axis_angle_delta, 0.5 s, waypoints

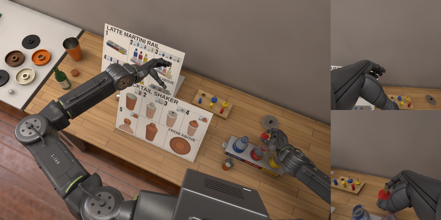R 469 -271 229, 24 50 -83, 91 -41 2, 12, tips 14 26 105, 13 63 105, 5 37 54, -8 36 48, -18 35 44. L 578 150 410, 1 -77 -64, -100 0 0, 81, tips 13 10 103, 18 -89 104, 3 -90 105, -11 -90 102, -23 -88 86. Base. Camera 56 62 1243, 41 7 -91, 17 -99 0

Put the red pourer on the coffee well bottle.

right position: -2.8 -2.8 -0.2; rotation: 0.49 0.38 -0.79 0.7; gripper: 0.0; thumb: 0.0 0.3 -0.1; index: 0.0 -0.4 -0.1; middle: 0.0 0.0 0.0; ring: 0.0 0.0 0.0; little: 0.0 0.0 0.0
left position: 0.0 0.0 0.0; rotation: 0.53 0.75 0.40 0.1; thumb: 0.0 0.0 0.0; little: -0.1 0.0 0.0
base: 0.0 0.0 0.0
